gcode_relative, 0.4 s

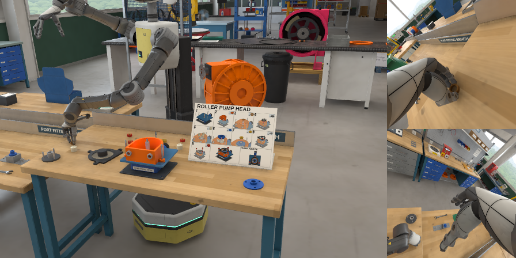R 672 58 1466, 0 0 -100, 100 0 0, 104, tips 9 -10 133, 25 112 135, 7 113 135, -11 113 131. L 647 59 868, 0 0 -100, -14 99 0, 21, tips 16 -32 134, 26 -70 136, 7 -70 135, -11 -44 64. Base. Camera 1055 2022 1638, -50 -79 -35, -84 54 -2

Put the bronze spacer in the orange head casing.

T2 G91 G1 X-0.5 Y-0.1 Z5.1 A0.0 B0.0 C0.0 S6.8
T2 M100 (ring) 0.0 -0.7 -2.0
